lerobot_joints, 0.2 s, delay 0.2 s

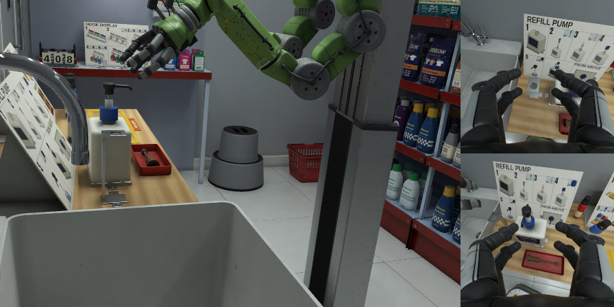R joints -28 -39 72 90 150 85 -109, 524 13 327, 73 29 -62, 37 -93 0, 59, tips 18 -38 147, 18 37 146, -18 37 146, -18 -38 146. L joints -4 -21 51 103 132 105 -108, 564 227 325, 72 21 -67, 28 -96 0, 52, tips 18 35 146, 18 -34 146, -18 -34 146, -18 34 147. Torso joints 830. Base. Camera 538 1360 490, -18 -94 -31, -98 16 8
{"right_j1.pos": -27.9, "right_j2.pos": -38.9, "right_j3.pos": 72.3, "right_j4.pos": 89.7, "right_j5.pos": 150.5, "right_j6.pos": 84.6, "right_j7.pos": -109.2, "right_grip.pos": 47, "right_thumb_x.pos": 18.4, "right_thumb_y.pos": -37.6, "right_thumb_z.pos": 146.6, "right_index_x.pos": 18.4, "right_index_y.pos": 37.5, "right_index_z.pos": 146.5, "right_middle_x.pos": -18.4, "right_middle_y.pos": 37.5, "right_middle_z.pos": 146.1, "right_ring_x.pos": -18.4, "right_ring_y.pos": -37.9, "right_ring_z.pos": 146.3, "left_j1.pos": -4.3, "left_j2.pos": -21.2, "left_j3.pos": 51.4, "left_j4.pos": 102.5, "left_j5.pos": 132.0, "left_j6.pos": 104.6, "left_j7.pos": -108.0, "left_grip.pos": 42, "left_thumb_x.pos": 18.2, "left_thumb_y.pos": 34.5, "left_thumb_z.pos": 146.2, "left_index_x.pos": 18.4, "left_index_y.pos": -33.9, "left_index_z.pos": 146.3, "left_middle_x.pos": -18.4, "left_middle_y.pos": -34.2, "left_middle_z.pos": 146.4, "left_ring_x.pos": -18.4, "left_ring_y.pos": 34.4, "left_ring_z.pos": 146.5, "t1.pos": 830.5, "forward.pos": 0.0, "left.pos": 0.0, "turn_left.pos": 0.0}

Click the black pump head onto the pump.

{"done": true}
